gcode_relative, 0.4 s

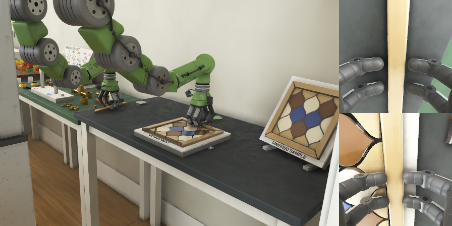R 638 -126 25, 0 0 -100, 100 -2 0, 17, tips 18 -17 129, 18 16 129, -18 16 130, -18 -16 130. L 536 383 5, 0 0 -100, -18 98 0, 29, tips 18 22 130, 18 -23 131, -18 -23 131, -18 23 131. Base. Camera -346 -955 463, 67 69 -29, 72 -69 3

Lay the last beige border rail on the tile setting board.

T1 G91 G1 X0.0 Y0.0 Z0.0 A0.0 B0.0 C0.0 S21.6
T1 M100 (thumb) -0.1 -8.1 3.1
T1 M100 (index) 1.0 11.1 4.2
T1 M100 (middle) 0.0 12.6 5.5
T1 M100 (ring) 1.0 -12.9 4.7
T2 G91 G1 X0.0 Y0.0 Z0.0 A0.0 B0.0 C0.0 S18.2
T2 M100 (thumb) 0.0 3.0 0.1
T2 M100 (index) 0.0 5.0 0.0
T2 M100 (middle) 0.0 5.0 0.0
T2 M100 (ring) 0.0 -5.0 0.0
